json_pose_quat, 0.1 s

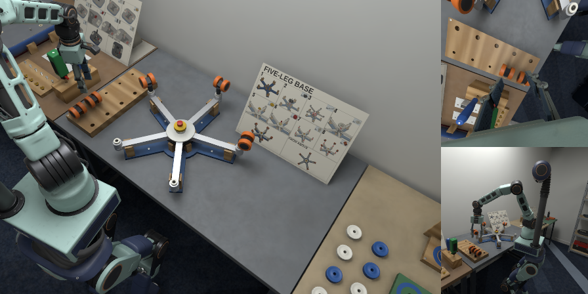R 422 269 200, -1 3 -100, -89 -45 -1, 61. Base. Camera -228 -565 1091, 55 23 -80, 43 -90 4
{"arm": {"position": [0.422, 0.269, 0.200], "rotation": [0.012, -0.852, 0.523, 0.011], "gripper": 0.061}, "base": [0.000, 0.000, 0.000]}

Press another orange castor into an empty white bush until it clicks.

{"arm": {"position": [0.393, 0.299, 0.187], "rotation": [0.017, -0.734, 0.679, 0.013]}}
